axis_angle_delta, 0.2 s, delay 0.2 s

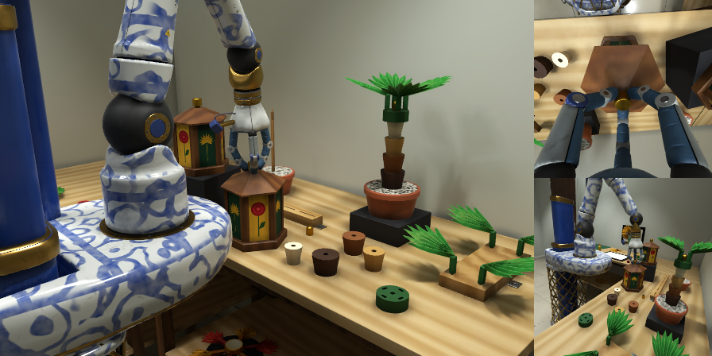R 391 110 944, 10 6 -99, 54 84 10, 17, tips 0 -16 146, 14 8 146, -15 9 146. Base. Camera -324 -737 1247, 64 71 -29, 74 -67 -2

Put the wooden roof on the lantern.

position: -0.1 0.1 -0.4; rotation: -0.42 0.91 0.00 2.7; gripper: 0.2; thumb: 0.0 1.7 -0.9; index: -2.3 -1.0 -1.4; middle: 2.4 -1.5 -1.6
base: 0.0 0.0 0.0
